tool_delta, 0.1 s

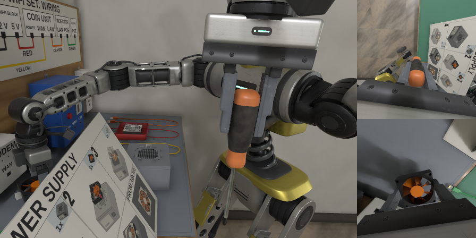R -352 397 515, 0 100 0, 71 0 -71, 79. L 84 94 260, 0 100 2, -99 0 16, 29. Base. Camera 447, 2 34 94, 100 -6 0

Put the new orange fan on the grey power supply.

R502500494500500501490 L500500500500500500471 B500500500
